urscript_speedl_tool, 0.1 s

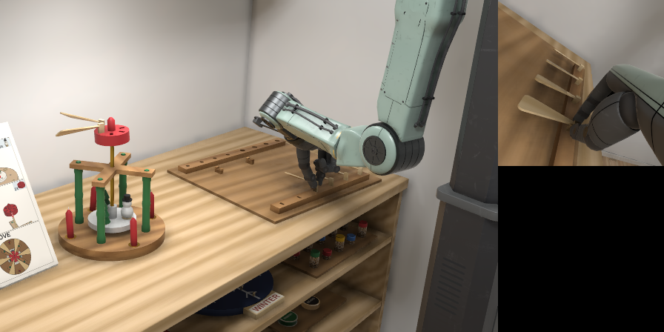R 221 671 1650, 15 99 6, 80 -16 59, 0, tips 19 44 148, 22 63 150, 8 52 86, -13 48 76. Base. Camera 726, 3 36 93, 100 -7 0

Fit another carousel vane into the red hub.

speedl(in_tool([-0.002, 0.013, -0.087, 0.00, 0.00, 0.00]), a=5)
rq_move(254)
set_thumb([0.000, 0.000, 0.000])
set_index([0.009, -0.003, 0.002])
set_middle([0.000, -0.002, -0.014])
set_ring([0.000, 0.000, -0.013])
set_base([0.000, 0.000, 0.00])
